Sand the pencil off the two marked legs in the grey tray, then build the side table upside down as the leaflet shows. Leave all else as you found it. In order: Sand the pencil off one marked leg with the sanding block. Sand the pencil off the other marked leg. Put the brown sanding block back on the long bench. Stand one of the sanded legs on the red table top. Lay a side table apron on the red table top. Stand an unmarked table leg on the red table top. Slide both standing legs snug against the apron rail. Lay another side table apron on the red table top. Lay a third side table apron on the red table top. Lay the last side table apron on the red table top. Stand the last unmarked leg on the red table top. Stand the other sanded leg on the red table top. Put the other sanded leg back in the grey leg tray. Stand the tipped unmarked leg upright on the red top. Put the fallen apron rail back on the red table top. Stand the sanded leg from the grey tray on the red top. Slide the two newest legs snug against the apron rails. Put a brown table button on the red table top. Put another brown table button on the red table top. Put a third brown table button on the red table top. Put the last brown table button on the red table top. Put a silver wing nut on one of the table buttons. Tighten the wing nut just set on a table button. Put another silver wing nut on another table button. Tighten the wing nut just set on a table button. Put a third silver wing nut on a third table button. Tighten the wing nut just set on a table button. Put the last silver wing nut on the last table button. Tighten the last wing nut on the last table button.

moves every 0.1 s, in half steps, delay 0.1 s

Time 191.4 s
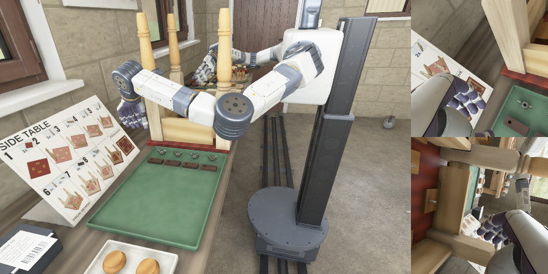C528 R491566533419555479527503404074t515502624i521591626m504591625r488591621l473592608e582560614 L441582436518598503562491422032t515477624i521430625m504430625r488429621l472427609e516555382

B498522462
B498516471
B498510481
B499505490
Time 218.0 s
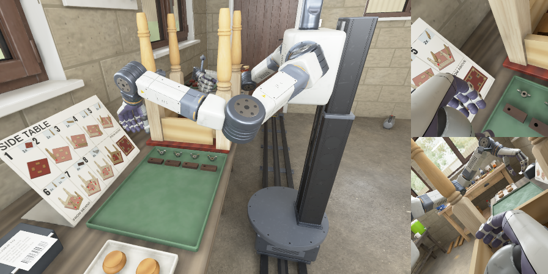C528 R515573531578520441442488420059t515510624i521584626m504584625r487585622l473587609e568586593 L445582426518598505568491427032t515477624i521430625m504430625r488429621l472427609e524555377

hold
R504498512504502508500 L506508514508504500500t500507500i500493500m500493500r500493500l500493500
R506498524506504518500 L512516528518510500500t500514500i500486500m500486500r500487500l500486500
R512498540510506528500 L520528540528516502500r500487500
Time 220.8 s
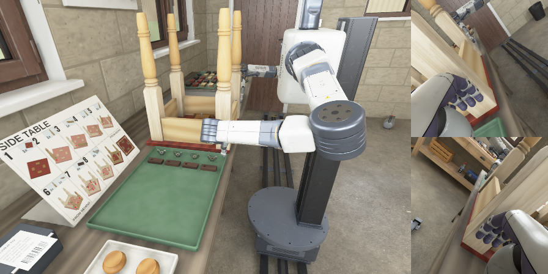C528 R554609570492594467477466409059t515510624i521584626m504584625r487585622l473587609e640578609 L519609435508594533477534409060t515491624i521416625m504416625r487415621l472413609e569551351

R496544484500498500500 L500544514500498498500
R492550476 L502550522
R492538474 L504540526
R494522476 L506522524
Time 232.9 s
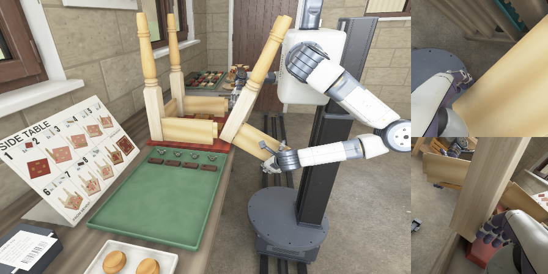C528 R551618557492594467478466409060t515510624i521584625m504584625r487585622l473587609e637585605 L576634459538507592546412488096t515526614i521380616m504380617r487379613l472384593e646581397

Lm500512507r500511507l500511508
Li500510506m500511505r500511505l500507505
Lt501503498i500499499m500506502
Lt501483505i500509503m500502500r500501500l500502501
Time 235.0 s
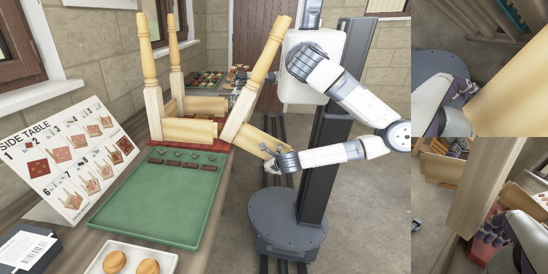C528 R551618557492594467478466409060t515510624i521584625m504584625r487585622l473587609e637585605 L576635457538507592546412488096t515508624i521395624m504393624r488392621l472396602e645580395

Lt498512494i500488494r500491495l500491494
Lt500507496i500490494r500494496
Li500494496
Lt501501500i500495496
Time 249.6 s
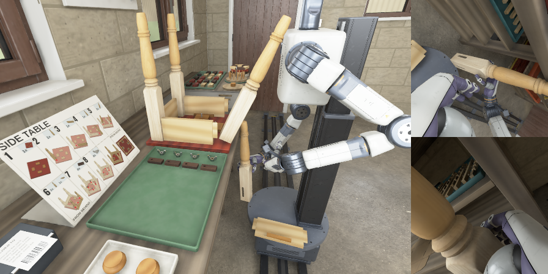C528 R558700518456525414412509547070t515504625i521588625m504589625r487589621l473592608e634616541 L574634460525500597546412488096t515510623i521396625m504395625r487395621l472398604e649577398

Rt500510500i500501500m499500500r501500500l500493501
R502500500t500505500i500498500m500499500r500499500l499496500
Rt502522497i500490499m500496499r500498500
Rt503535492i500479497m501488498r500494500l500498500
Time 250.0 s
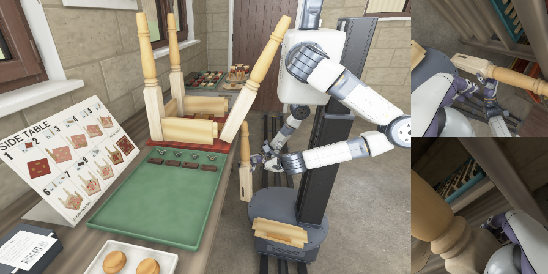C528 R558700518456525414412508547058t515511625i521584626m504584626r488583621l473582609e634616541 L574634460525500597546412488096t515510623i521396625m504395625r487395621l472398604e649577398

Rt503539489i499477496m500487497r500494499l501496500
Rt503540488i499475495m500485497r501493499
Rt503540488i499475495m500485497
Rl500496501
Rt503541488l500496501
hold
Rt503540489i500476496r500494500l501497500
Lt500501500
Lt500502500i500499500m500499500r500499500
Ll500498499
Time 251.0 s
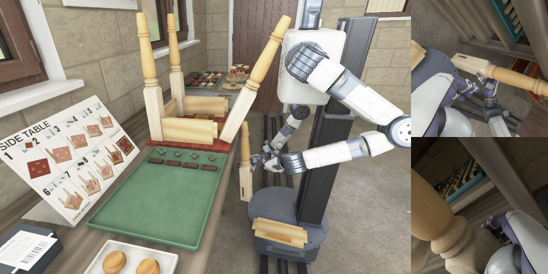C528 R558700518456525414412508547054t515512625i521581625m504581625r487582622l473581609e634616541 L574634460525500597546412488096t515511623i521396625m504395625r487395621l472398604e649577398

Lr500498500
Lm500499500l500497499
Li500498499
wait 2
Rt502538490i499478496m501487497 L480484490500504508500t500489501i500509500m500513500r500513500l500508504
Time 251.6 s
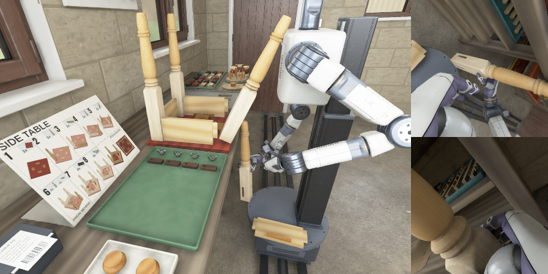C528 R558700518456525414412508547054t515512625i521581625m504581625r487582622l473581609e634616541 L574634460525500597546412488096t515512623i521397625m504394625r487393621l473397603e649577398

Rt502536491i499479497m501488498 L456464480500512516500l500504502
Rt502535492i499480497 L432444468502518524500t500493501l500504502
Rt502534492m500488498 L418432464502524528500t500496500l499502501
Rr500495499 L414420462504526530500t500493500i500502500m500502500
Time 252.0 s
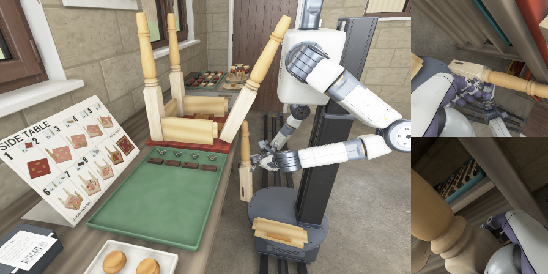C528 R558700518456525414412508547054t515512625i521581626m505581626r487582622l473581609e634616541 L568628457531503595552416485081t515502624i521407625m504406625r487405621l473404606e644580393

L416414464504526532500t500498500i500501500m500500501
L422410466504526532500i501500500
Ri500481497 L428408468502526532500i500499500m500499500
L434406470502526532500e410516456
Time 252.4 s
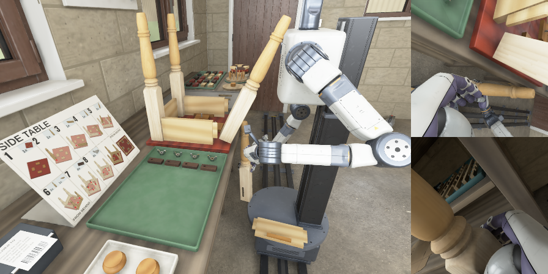C528 R558700518456525414412508547054t515512625i521581626m504581626r487582621l473581609e634616541 L552612449546509588565429473077t515499624i521408625m504407626r487406621l472406607e627585380

L440406472502526532500
L446404474504526532500
L452404474504526532500
L458404476504526530500
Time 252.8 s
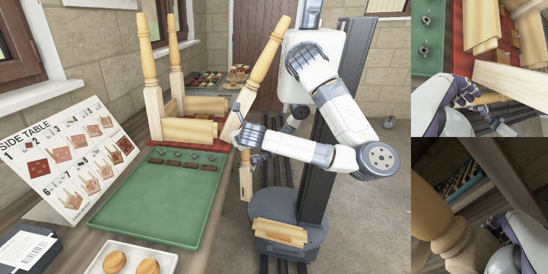C528 R558700518456525414412508547054t515512625i521581626m504581626r487582621l473581609e633616541 L541594443558520579573444461078t515500624i521407625m504406625r487406621l472406607e609587371

L462406478502528530500
L468408480502528530500
L472410480502528530500
L478412482504528530500
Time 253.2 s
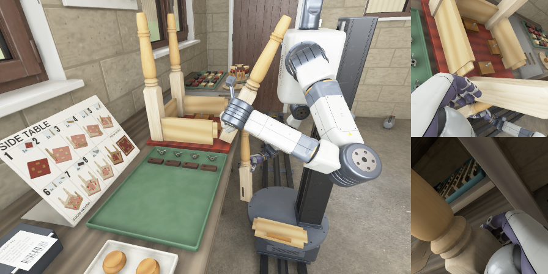C528 R558700518456525414412508547054t515512625i521581626m504581626r487582621l473581609e633616541 L534577438566532568574460446079t515500624i521407625m504406625r487406621l472406607e591584364

L482414484504530530500
L486420486504530528500
L488424486504530526500
L490430490506532526500
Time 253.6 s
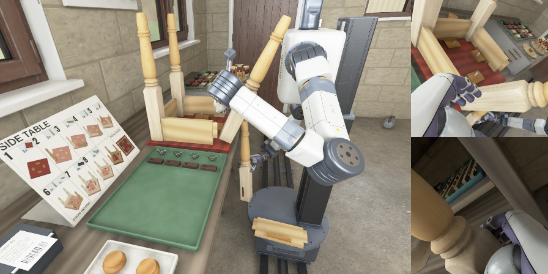C528 R558700518456525414412508547054t515512625i521581626m504581626r487582621l473581609e633616541 L530561434570545555569476432079t515500624i521407625m504406625r487406621l472406607e576576360

L490434492506534524500
L492440496506534522500
L492446500506534520500
L492454508508536516500e460404480
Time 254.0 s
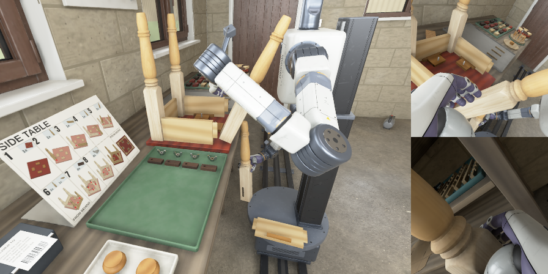C528 R558700518456525414412508547054t515512625i521581626m504581626r487582621l473581609e633616541 L528548432573555541555489417079t515500624i521407625m504406625r487406621l472406607e564565356

L492460512510538512500e464390482
L492474514510532506500e468412492
L492486514508524502500e470454502
L492492514508518500500e458506518
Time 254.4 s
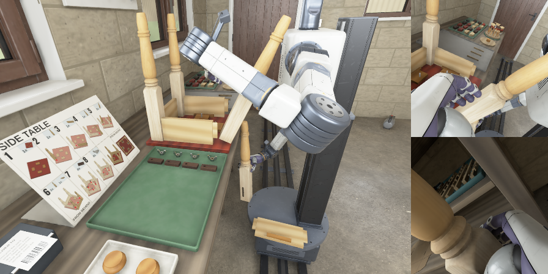C528 R558700518456525414412508547054t515512625i521581626m504581626r487582621l473581609e633616541 L527540433575560526534498406079t515500624i521407625m504406625r487406621l472406607e557546353

L490494520506520500500e440546534
L488500534508526494500
L484510550508534488500
L484524564508536482500
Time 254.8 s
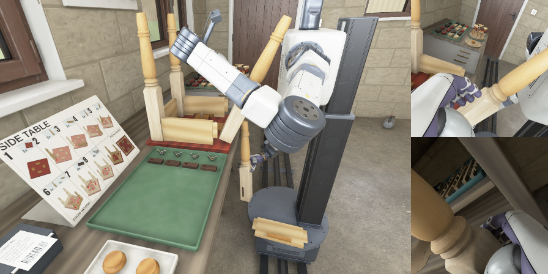C528 R558700518456525414412508547054t515512625i521581626m504581626r487582621l473581609e634616541 L525539437579559518520503402079t515500624i521407625m504406625r487406621l472406607e546552359

R500500500500500500500 L486534574506534478500
L490550584504530472500
L492564590500526468500
L498580592496520468500
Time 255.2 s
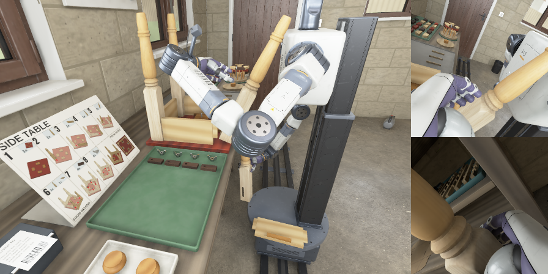C528 R558700518456525414412508547054t515512625i521581626m504581626r487582621l473581609e634616541 L523544450589546501498506400079t515500624i521407625m504406625r487406621l472406607e529566377

L504588590492516468500
L512592582490512470500
L514588574488510474500
L514572556490506482500
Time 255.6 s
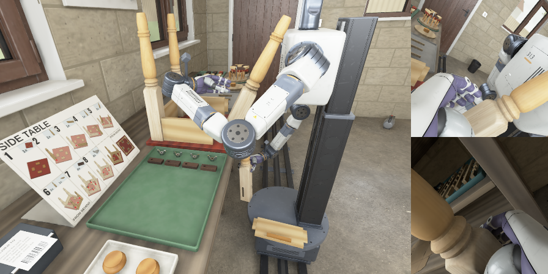C528 R558700518456525414412508547054t515512625i521581626m504581626r487582621l473581609e634616541 L523560466596525488486504401079t515500624i521407625m504406625r487406621l472406607e525578392

L510552540492504488500
L506528520
L502510508498500498500
L500500500
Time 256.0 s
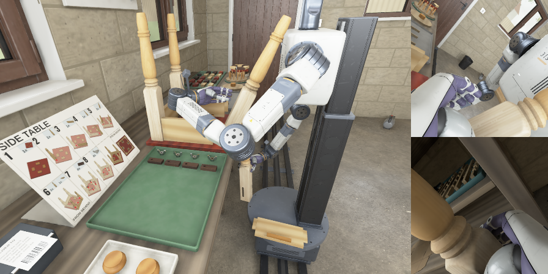C528 R558700518456525414412508547054t515512625i521581626m504581626r487582621l473581609e634616541 L526570475597515483483500401079t515500624i521407625m504406625r487406621l472406607e525584399

hold
hold
hold
L516502496
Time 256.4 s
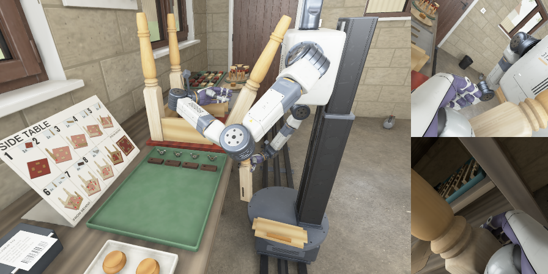C528 R558700518456525414412508547054t515512625i521581626m504581626r487582621l473581609e634616541 L526570475598514483483500401079t515500624i521407625m504406625r487406621l472406607e525584399

L532504494
L544506490
L546506490e522502470
L546508490
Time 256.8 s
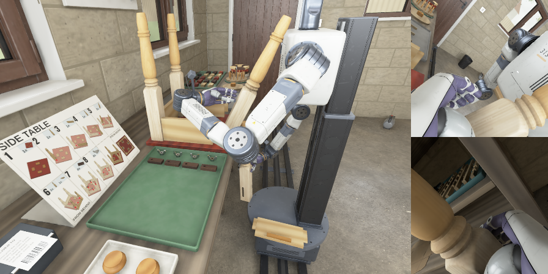C528 R558700518456525414412508547054t515512625i521581626m504581626r487582621l473581609e634616541 L531571474598515483483500401079t515500624i521407625m504406625r487406621l472406607e528585396

L546508490500502498500
L542506490
L536504492
L522504496
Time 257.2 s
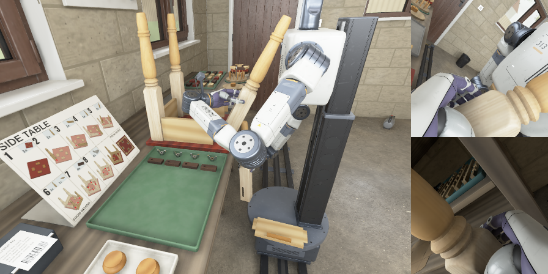C528 R558700518456525414412508547054t515512625i521581626m504581626r487582621l473581609e633616541 L540572472597514483482500402079t515500624i521407625m504406625r487406621l472406607e532586391

hold
Rt501534492i499480496r501495500l501497500
Lt500495500i500506500m500506500r500507500
Lt500489500i500512500m500512500r500513500
Lt500489500i500512500m500512500r500513500
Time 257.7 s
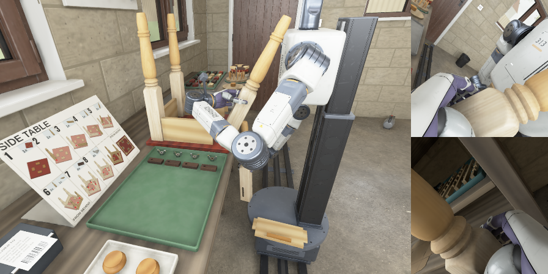C528 R558700518456525414412508547054t515512625i521581625m504581626r488581622l473581609e633616541 L542573472597514483482500402077t515499624i521408625m504407625r487407621l472405607e534586390

Lt500489500i500512500m500512500r500512500
Lt500501500i501500500m500499500r500504500
Lt501486499i500506499m500501499l500501500
Lt502469495i499513499m500504499r500503500l500502501
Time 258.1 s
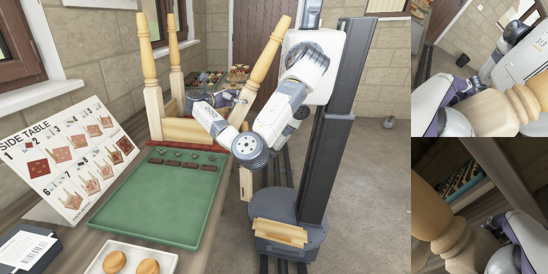C528 R558700518456525414412508547054t515512625i521580625m504581626r488581622l473581609e633616541 L542573472597514483482500402057t515492625i521420625m504419626r487420621l472406607e534586390

Lt503458490i499520497m500510498r501506499l500503501
Ll500503501
Lt503458489i500524495m501513498l500502501
Lt503458488r500507499l500504501
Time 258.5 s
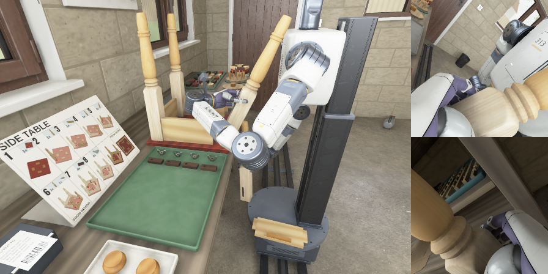C528 R558700518456525414412508547054t515512625i521580625m504581626r488581622l473581609e633616541 L542573471597514483482500402054t515488624i521420626m504419625r488419621l472409608e534586390

Li499525495l500503501
Li499524495l500502501
Lt502458488i499522495l500499500
L494496500498500498500t501460490i500521496m500510498l500498499
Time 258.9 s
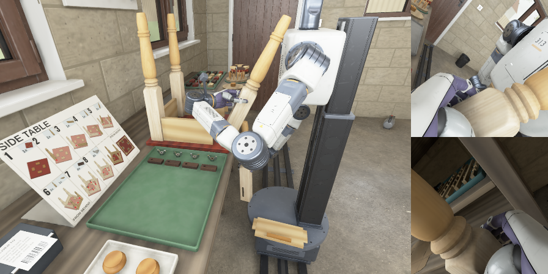C528 R558700518456525414412508547054t515512625i521580625m504581626r488581622l473581609e633616541 L542573471597514483482500402054t516489625i521421625m504421625r487421621l473412609e534587390

L484488502498498492500t500462491i500520496
L476480504498496484500t500464492i500519497m500509498
L474476502500492480500t501466492i500518497m500508498r501505500
L476476500500486478500t501467493i500517497
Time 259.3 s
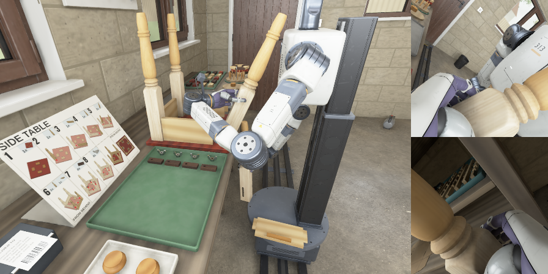C528 R558700518456525414412508547054t515512625i521580625m504581626r488581622l473581609e634616541 L540571472598509484484500401054t515490625i521421625m504421625r487421621l473411609e533587390

L478482498500480476500t501468493i500516497l500498499
L480486496500476474500t501466493i500517497
L482490496500474474500t501464492i500518497
L484490494500472478500t502462491m501508498r500505499l499498499
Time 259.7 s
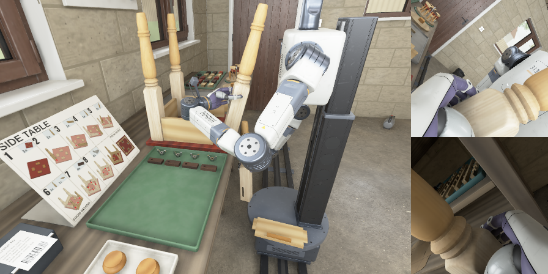C528 R558700518456525414412508547054t515512625i521580625m504581626r488581622l473581609e634616541 L535567472600494495495502400054t515490624i521421625m503421625r488421622l473411609e536587388

L486492492500468482500
L488494488500464486500
L492498484502462492500e560498454
L494498484502460494500e570506460
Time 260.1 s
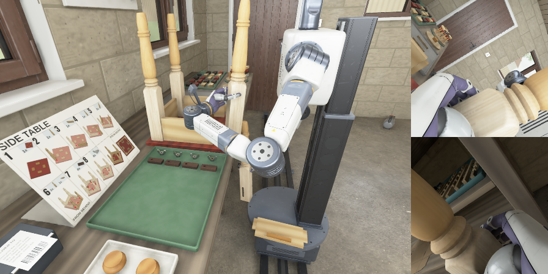C528 R558700518456525414412508547054t515512625i521580625m504581626r488581622l473581609e634616541 L532566471597481516517502401054t515490624i521421625m504421625r487421622l472411609e544587380

L494498484502460496500e576512468
L494498484502460496500e578512472
L494498484502460496500e582514478
L496498486502460496500e584516484
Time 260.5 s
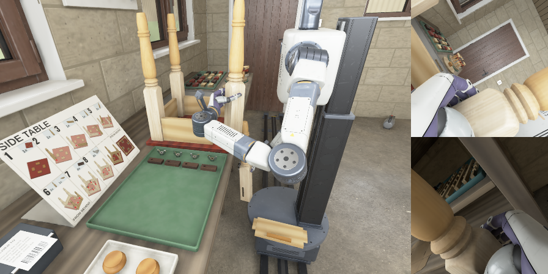C528 R558700518456525414412508547054t515512625i521580625m504581626r488581622l473581609e633616541 L530566469588478541543502410054t515490624i521421625m504421625r487421622l472411609e558588373

L496498486502458496500e588520492
L496498486502458496500e588516496
L494500488502458496500
L494502492500460498500
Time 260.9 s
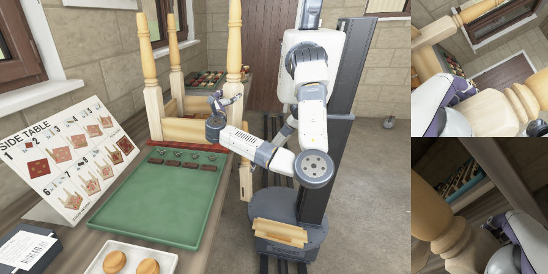C528 R558700518456525414412508547054t515512625i521580625m504581626r488581622l473581609e634616541 L528566467573475564566502425054t515490624i521421625m504421625r487421622l472411609e575592371

Rt501534492i499482497m501489497r500495499 L494502494500460500500
L494502496500460500500
L494502496502460500500
L494502496500460500500l499497499
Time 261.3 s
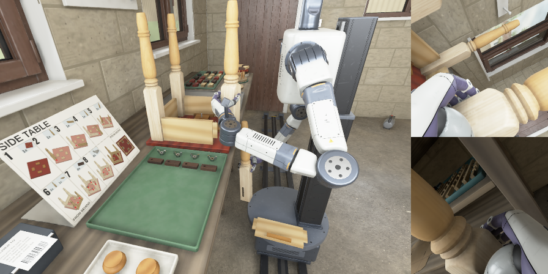C528 R558700518456525414412508547054t515512624i521580625m505581625r487581621l473581609e634616541 L526566466553474581584501445054t515490624i521421625m504421625r487421622l472411609e590592371

Rt501536492i500481497 L494502496500460500500
L496502496500464500500
L496500496500472500500
L498498498500484500500
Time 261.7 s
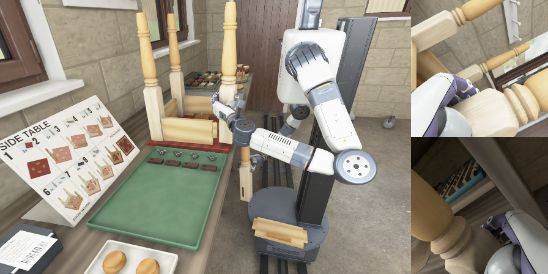C528 R558700518456525414412508547054t515512625i521580625m505581625r487581621l473581609e633616541 L523567466530474592595502469054t514490624i521421625m504421625r487421622l472409609e603593375

hold
hold
hold
Rt502537491i499480497l500497501
